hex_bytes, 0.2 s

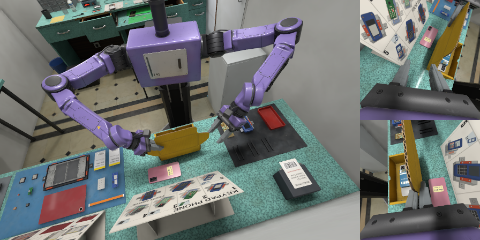R -157 659 316, 62 77 16, 25 0 -97, 6. L 89 597 326, -55 77 -31, -50 -2 87, 48. Base. Camera 821, -8 82 57, 100 10 0

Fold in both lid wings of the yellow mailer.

800800800800800800FFF6F27FC90F6FC80B94A7E4800800800
